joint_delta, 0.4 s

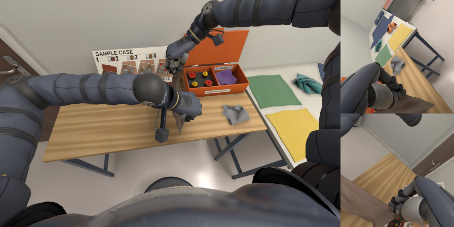R joints 113 31 -127 82 -21 55 102, 543 -90 1151, -4 8 -100, -13 99 8, 0, tips 15 44 124, 25 47 125, 6 51 126, -10 43 56, -22 42 50. L joints 79 19 -85 124 62 -62 11, 350 -101 1111, 22 -3 -97, 5 100 -2, 0, tips 13 -43 124, 24 -46 124, 6 -50 127, -10 -43 56, -22 -42 51. Torso joints 830. Base. Head -8 58. Camera 119 -10 1527, 52 -7 -85, -14 -99 0

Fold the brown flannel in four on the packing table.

R496538503541393446596501t506540475i492481490m498478486r500500500l501500501 L510463536426644486497500t508459474i492518490m497523485r500500500l500500500 T498 B500500500
